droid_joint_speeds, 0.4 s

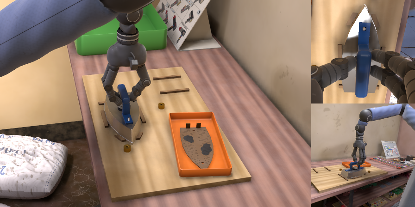R joints 130 32 -118 125 -67 26 7, 598 -117 119, -4 1 -100, -99 13 4, 21, tips 0 -22 176, 15 22 178, -15 22 178. Torso joints 549. Base. Camera 220 -1218 830, 34 78 -53, 93 -38 3

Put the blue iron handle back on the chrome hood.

[0.09, -0.01, 0.06, -0.10, -0.09, 0.16, -0.07, 0.79, 0.000, -0.016, 0.002, 0.000, 0.012, 0.001, 0.000, 0.012, 0.001, 0.000, 0.000, 0.000, 0.000]
